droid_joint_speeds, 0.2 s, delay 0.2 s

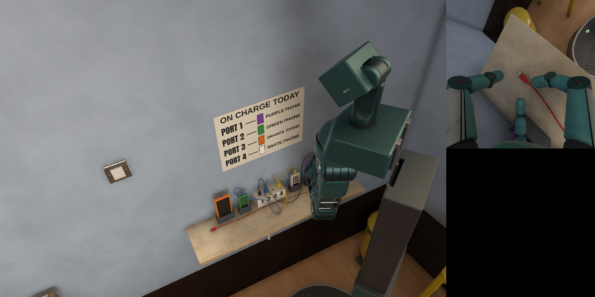R joints 59 10 78 -62 -59 -104, 193 -450 37, -18 -38 -91, 38 82 -42, 50, tips 0 -41 149, 25 14 137, -26 15 137. Torso joints 817. Base. Camera -116 713 1285, 51 -57 -65, -81 -58 -12

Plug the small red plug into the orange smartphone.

[0.00, 0.00, 0.00, 0.00, 0.00, 0.00, 0.80, 0.000, 0.014, 0.002, -0.010, -0.003, 0.002, 0.007, -0.007, 0.002, 0.000, 0.000, 0.000, 0.00]
